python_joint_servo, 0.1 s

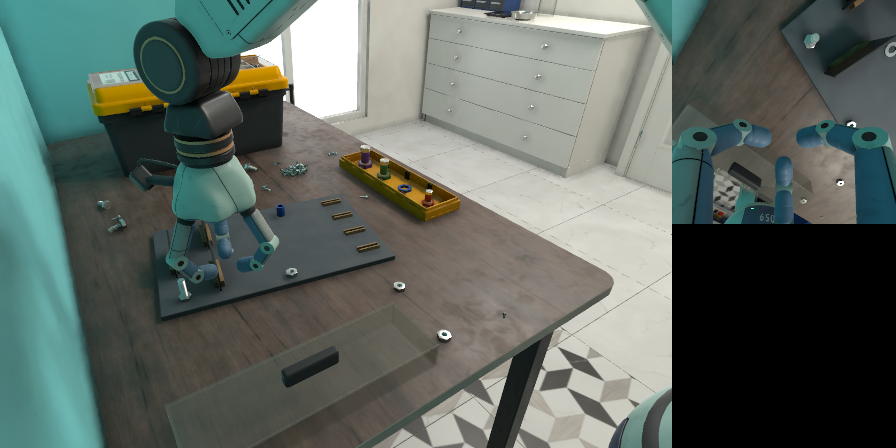R joints 0 24 91 0 54 110, 511 -3 116, 0 0 -100, -35 -94 0, 28, tips 0 -22 133, 19 11 132, -19 11 132. Torso joints 161. Base. Camera 211 347 453, 34 -78 -53, -92 -39 -1
arm.servo_j([0.003, 0.422, 1.586, -0.002, 0.938, 1.927])
arm.gripper.move(0.028)
arm.move_thumb(0.000, -0.022, 0.133)
arm.move_index(0.019, 0.011, 0.132)
arm.move_middle(-0.019, 0.011, 0.132)
torso.move(0.161)
base.move(0.000, 0.000, 0.000)

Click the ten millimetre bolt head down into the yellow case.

arm.servo_j([0.004, 0.420, 1.588, -0.001, 0.937, 1.925])
arm.gripper.move(0.029)
arm.move_thumb(0.000, -0.023, 0.133)
arm.move_index(0.020, 0.011, 0.133)
arm.move_middle(-0.019, 0.011, 0.133)
base.move(0.053, -0.004, -0.003)
